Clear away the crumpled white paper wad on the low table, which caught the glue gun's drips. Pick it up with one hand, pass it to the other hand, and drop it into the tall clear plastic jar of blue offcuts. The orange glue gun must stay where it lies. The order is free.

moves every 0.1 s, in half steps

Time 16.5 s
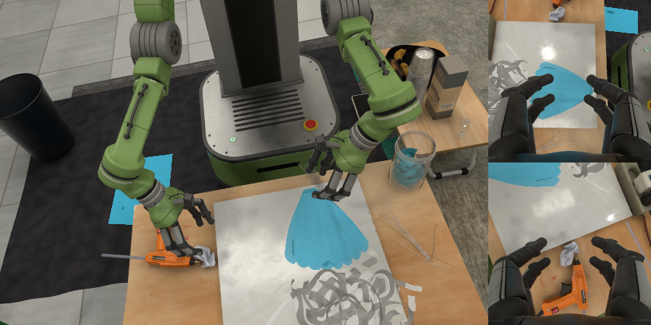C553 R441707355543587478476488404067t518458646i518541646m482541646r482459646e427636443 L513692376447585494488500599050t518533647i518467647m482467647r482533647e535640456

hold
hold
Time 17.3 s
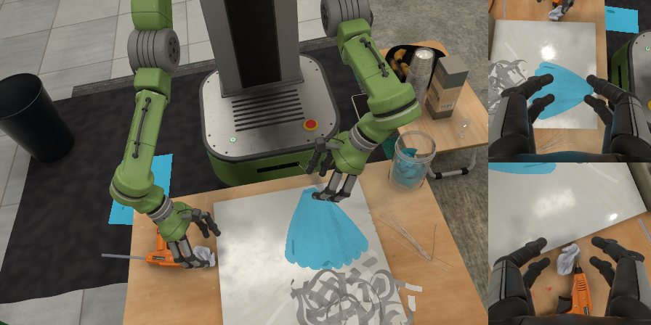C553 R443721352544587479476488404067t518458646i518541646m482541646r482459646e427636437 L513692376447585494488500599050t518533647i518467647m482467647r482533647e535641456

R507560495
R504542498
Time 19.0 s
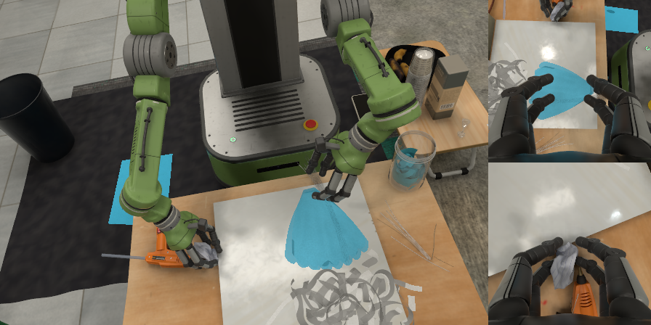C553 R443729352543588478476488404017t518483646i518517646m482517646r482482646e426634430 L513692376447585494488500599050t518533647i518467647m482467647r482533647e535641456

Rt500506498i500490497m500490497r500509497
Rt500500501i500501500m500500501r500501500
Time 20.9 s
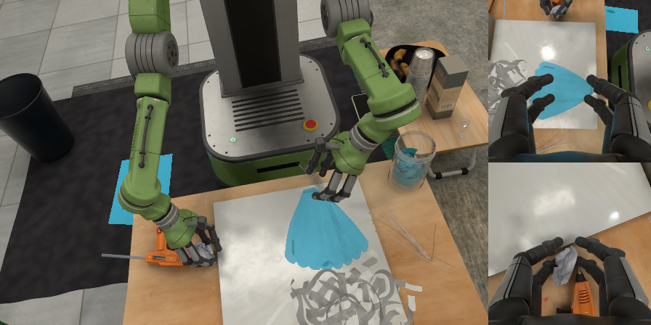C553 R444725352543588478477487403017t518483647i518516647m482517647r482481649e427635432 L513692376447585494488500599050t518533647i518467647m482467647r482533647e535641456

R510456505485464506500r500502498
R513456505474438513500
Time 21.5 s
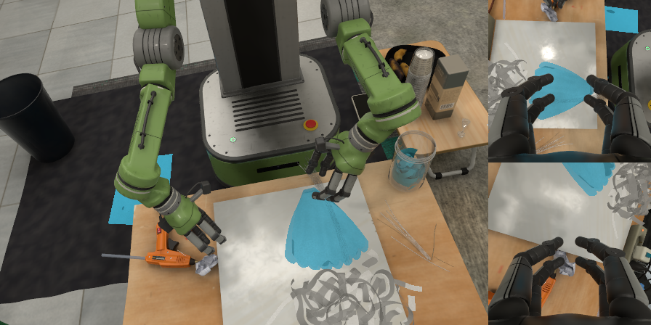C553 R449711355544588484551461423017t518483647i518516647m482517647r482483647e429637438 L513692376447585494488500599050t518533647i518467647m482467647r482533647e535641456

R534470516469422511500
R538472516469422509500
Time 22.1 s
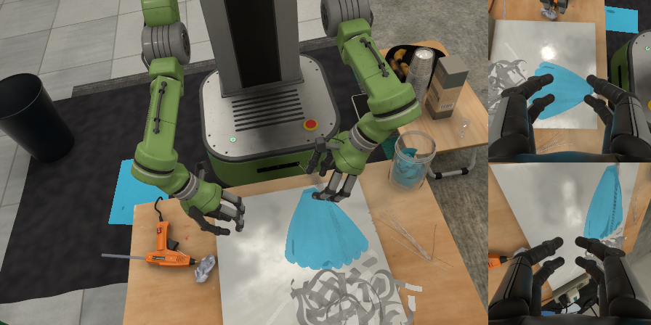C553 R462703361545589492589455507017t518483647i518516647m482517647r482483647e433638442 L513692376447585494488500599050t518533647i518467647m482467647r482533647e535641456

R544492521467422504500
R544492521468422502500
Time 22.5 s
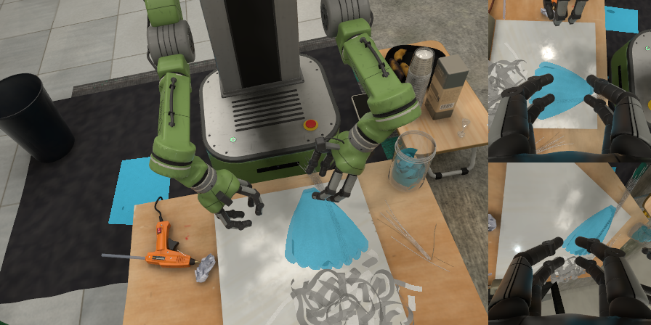C553 R472701366546589497568467565017t518483647i518516647m482517647r482483647e435639444 L513692376447585494488500599050t518533647i518467647m482467647r482533647e535641456

R546500521468422501500
R544500521468422499500
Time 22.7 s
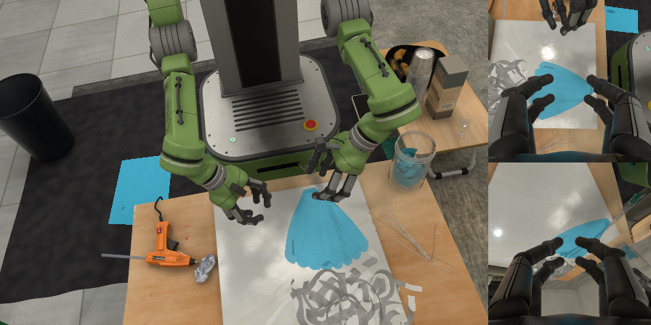C553 R477701368546589500546476586017t518483647i518516647m482517647r482483647e437639444 L513692376447585494488500599050t518533647i518467647m482467647r482533647e535641456

R544500521466422498500
R544502521466424498500
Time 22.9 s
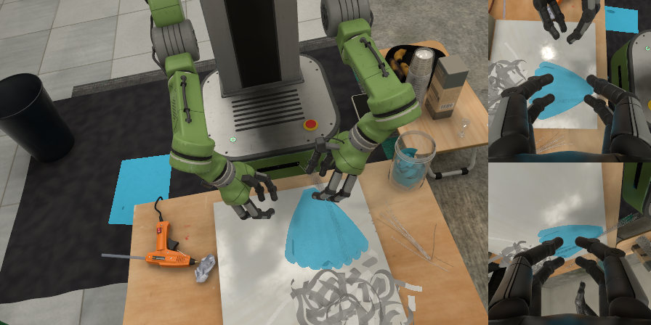C553 R482701371547588502518488598017t518483647i518516647m482517647r482483647e438639444 L513692376447585494488500599050t518533647i518467647m482467647r482533647e535641456

R538504518472434497500
R529504515480450496500
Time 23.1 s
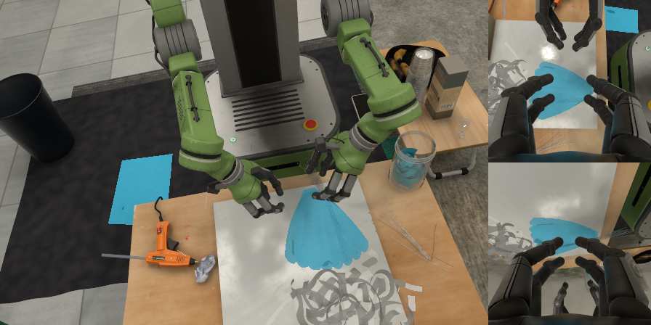C553 R486702372547588505495497600017t518483647i518516647m482517647r482483647e439639444 L513692376447585494488500599050t518533647i518467647m482467647r482533647e535641456

R515502510488472497500
hold
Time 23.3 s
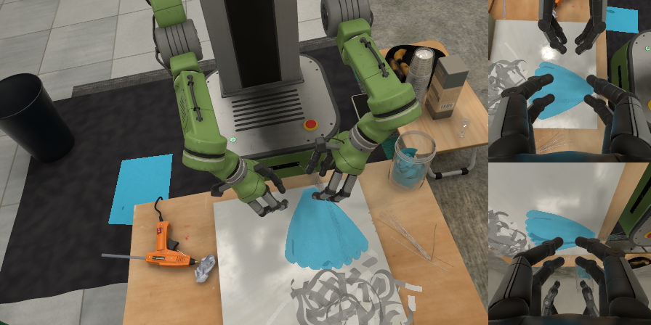C553 R487702373547588506487501599017t518483647i518516647m482517647r482483647e440639444 L513692376447585494488500599050t518533647i518467647m482467647r482533647e535641456

R500502500
R500502500
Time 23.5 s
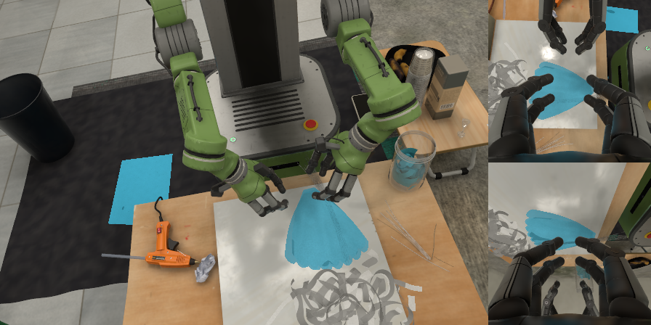C553 R487702373547588505487501599017t518483647i518516647m482517647r482483647e440639444 L513692376447585494488500599050t518533647i518467647m482467647r482533647e535641456

hold
hold
R490500497508520501500t500495500i500506500m500506500r500495500
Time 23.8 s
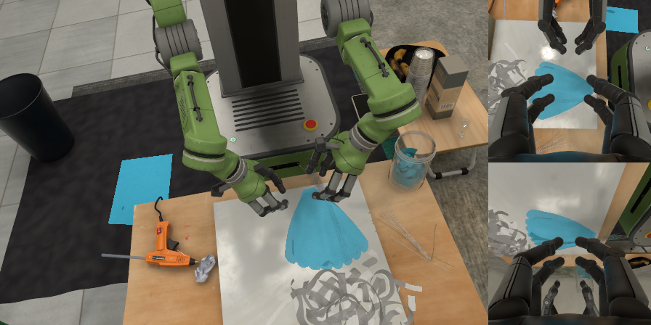C553 R487702373547588505487501599017t518483647i518516647m482517647r482483647e440639444 L513692376447585494488500599050t518533647i518467647m482467647r482533647e535641456

R479500492518542504500t500489500i500511500m500511500r500489500
R467500488526562503500t500484500i500516500m500516500r500484500
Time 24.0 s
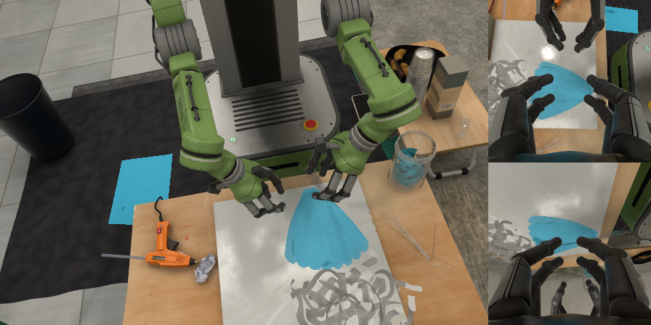C553 R485701372547588504503494600025t518479647i518521647m482521647r482480647e439639444 L513692376447585494488500599050t518533647i518467647m482467647r482533647e535641456

R461500486532574501500t500482500i500518500m500518500r500481500
R460500484534578502500t500485500i500516500m500516500r500484500
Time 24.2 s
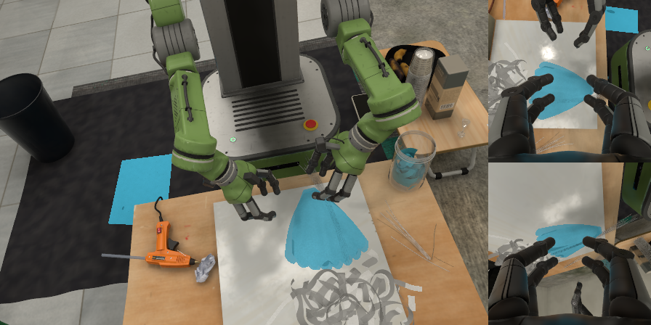C553 R481701370547588501530483594046t518468647i518531647m482531647r482469647e438639445 L513692376447585494488500599050t518533647i518467647m482467647r482533647e535641456

R460502484534578502500t500491500m500510500r500490500
R459504485534580500500
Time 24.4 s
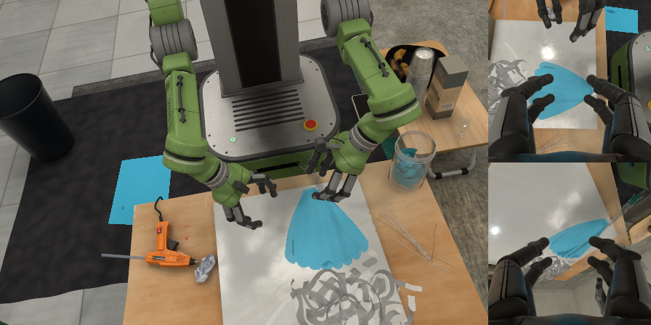C553 R477701368547589499555472578063t518460647i518539647m482539647r482461647e437639445 L513692376447585494488500599050t518533647i518467647m482467647r482533647e535641456

R459504485534580500500e490504503
R460504484532580498500
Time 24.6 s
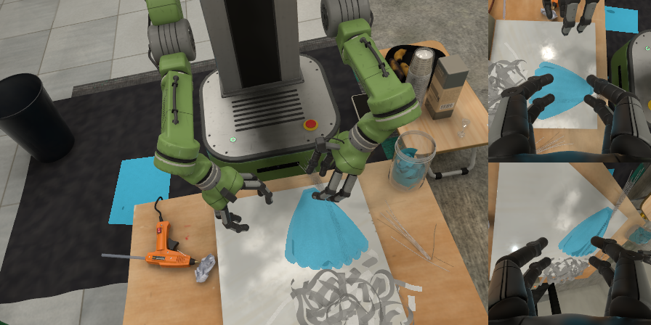C553 R473702367546589497571465560065t518459647i518541647m482540647r482460647e436639445 L513692376447585494488500599050t518533647i518467647m482467647r482533647e535641456

R460506484533580496500
R459508485533578496500 L500500500
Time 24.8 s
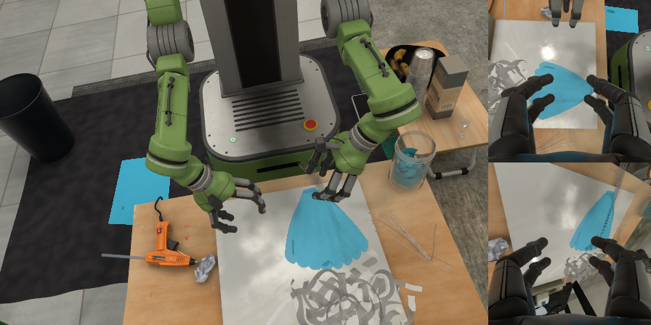C553 R468702365546589494587456524065t518459647i518541647m482540647r482459647e434639445 L513692376447585494488500599050t518533647i518467647m482467647r482533647e535641456

R459510485533578496500
R459510485533580494500
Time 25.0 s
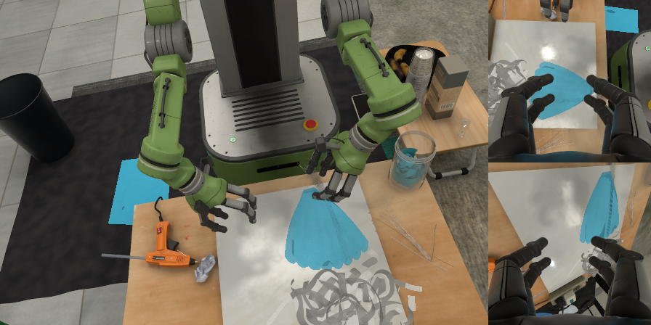C553 R463703363545589491588454492065t518459647i518541647m482540647r482459647e433639445 L514692376447585494488500599050t518533647i518467647m482467647r482533647e535641456

R462510484533580492500
R462512484531580491500
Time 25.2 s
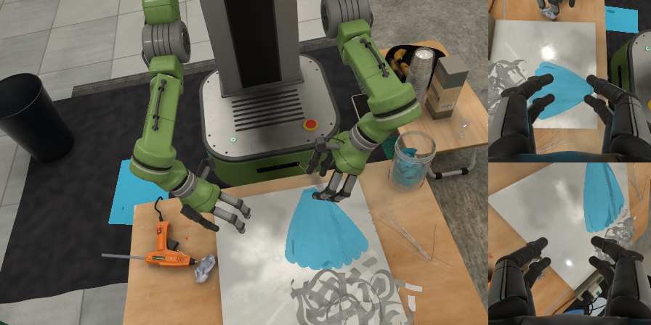C553 R459704361545588489579454460066t518459647i518541647m482540647r482459647e432638444 L514692376447585494488500599050t518533647i518467647m482467647r482533647e535641456

R461512486531580491500
R461514486531580489500
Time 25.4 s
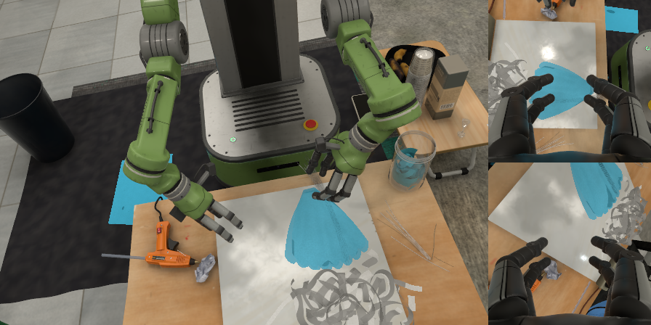C553 R455705359544589486562459433066t518459647i518541647m482540647r482459647e431638444 L513692376447585494488500599050t518533647i518467647m482467647r482533647e535641456

R460514484530578487500
R461516486530578485500
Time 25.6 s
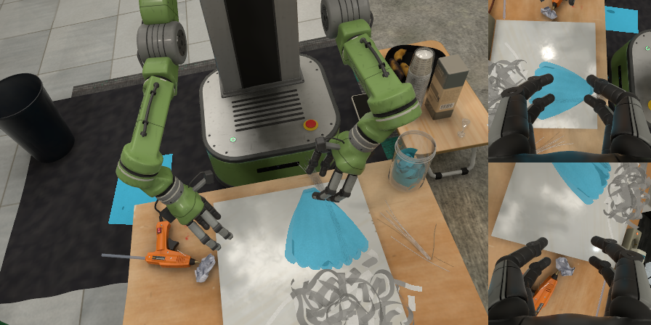C553 R450707357544588483537465414066t518459647i518541647m482540647r482459647e430637443 L513692376447585494488500599050t518533647i518467647m482467647r482533647e535641456

R463516486530578485500
R465516488530572487500
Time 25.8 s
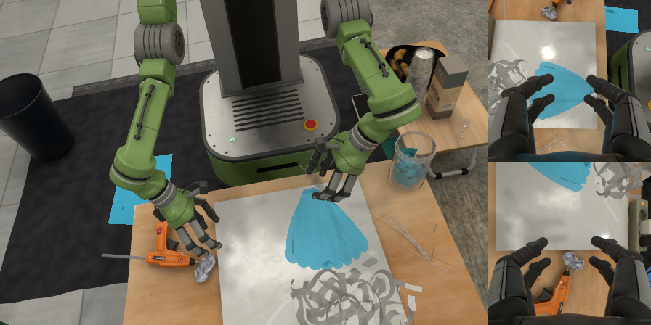C553 R446708356544588481508475404066t518459647i518541647m482540647r482459647e429637442 L513692376447585494488500599050t518533647i518467647m482467647r482533647e535641456

R469514489526562487500
R477512491515540492500
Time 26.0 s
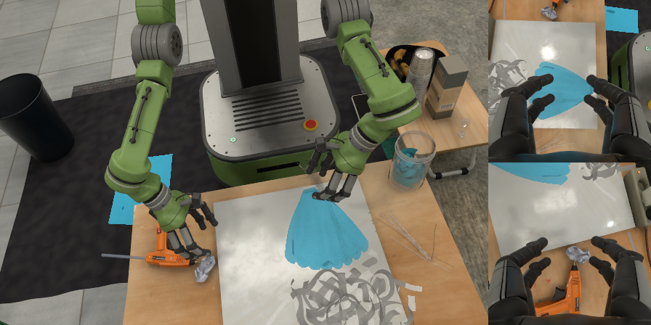C553 R444710355543588480489483402066t518459647i518541647m482540647r482459647e428636441 L513692376447585494488500599050t518533647i518467647m482467647r482533647e535641456

R485510494504518496500
R492506497
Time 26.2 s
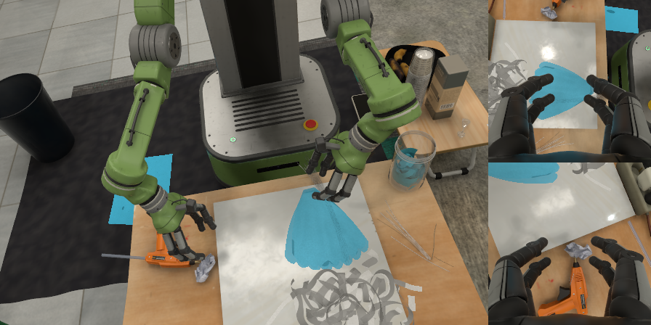C553 R441711353543587478476488404066t518459647i518541647m482540647r482459647e427636440 L513692376447585494488500599050t518533647i518467647m482467647r482533647e535641456

hold
hold
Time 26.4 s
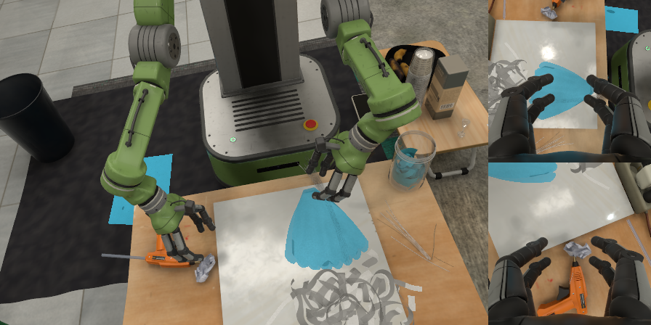C553 R441711353543587478475488404066t518459647i518541647m482540647r482459647e427636440 L513692376447585494488500599050t518533647i518467647m482467647r482533647e535641456

hold
R497500490508524503500t500505500i500495500m500495500r500505500e506506503 Le500498500
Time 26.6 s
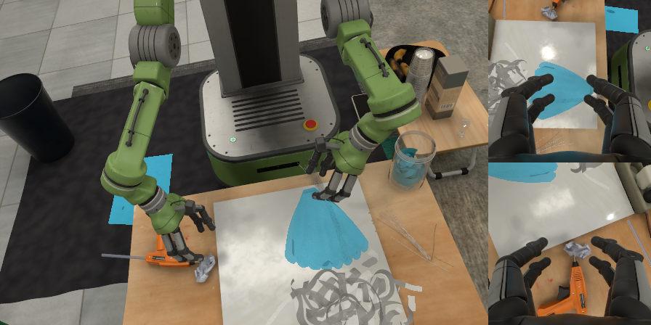C553 R440711353542588477473488404066t518459647i518541647m482540647r482460647e427636440 L513692376447585494488500599050t518533647i518467647m482467647r482533647e535641456

R496498479515550506500
R497496470517568506500t500505500i500495500r500505500
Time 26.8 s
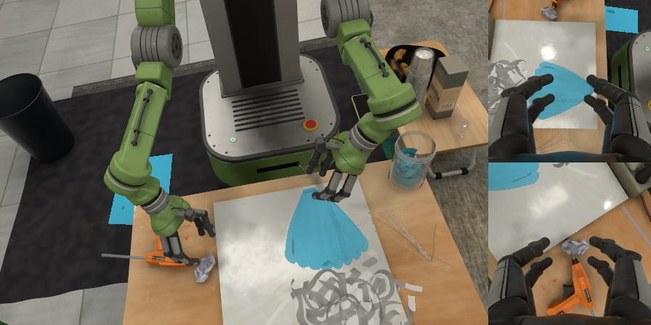C553 R440711350535590475453494412058t518463647i518537647m482537647r482463647e428637440 L513692376447585494488500599050t518533647i518467647m482467647r482533647e535641456

R498500466518580504500t500505500i500495500m500495500r500505500
R496504463516584504500t500504499i500495499m500495499r500505499
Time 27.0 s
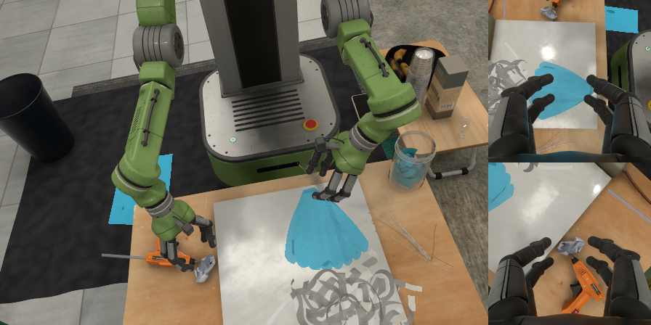C553 R439711346525593472428498430053t518466647i518535647m482535647r482465647e430636439 L513692376447585494488500599050t518533647i518467647m482467647r482533647e535641456

R496510465512586503500t500502500i500498500m500498500r500502500
R499520474506586503500i500499500m500499500r500501500
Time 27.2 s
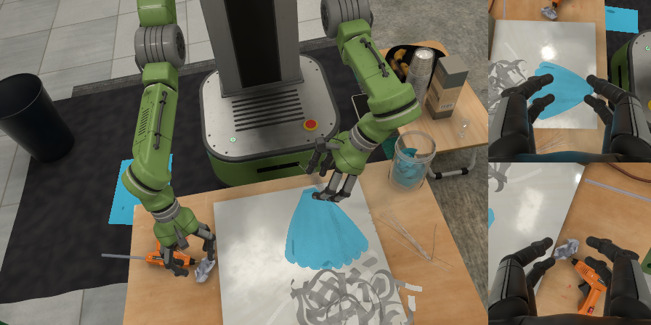C553 R438712342515594469410500457050t518467646i518533646m482533646r482467646e431634436 L513692376447585494488500599050t518533647i518467647m482467647r482533647e535641456

R500528478502582502500
R500536486500558500500
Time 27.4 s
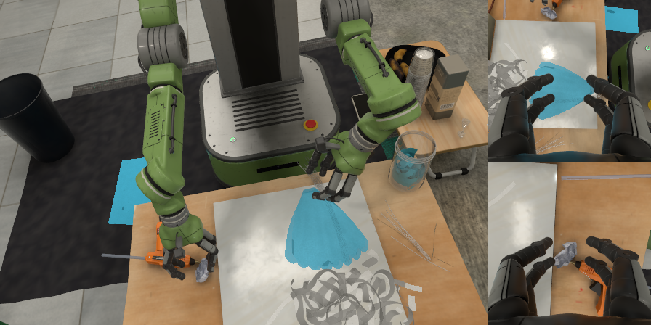C553 R438716340505594467401500484050t518467647i518533646m482533647r482467647e433634434 L513692376447585494488500599050t518533647i518467647m482467647r482533647e535641456

R499538492498532500500
R498540498
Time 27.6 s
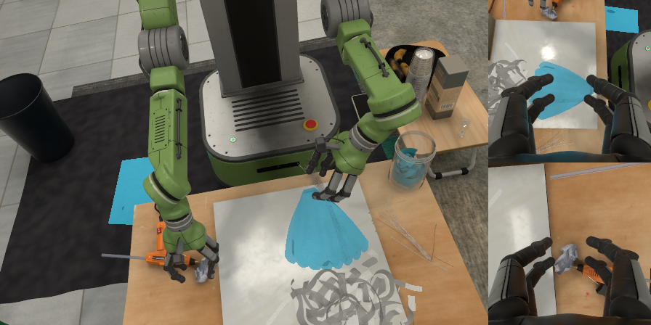C553 R438720339502594466400500492050t518467647i518533646m482533647r482467647e434633432 L513692376447585494488500599050t518533647i518467647m482467647r482533647e535641456

R500540498
R500538500
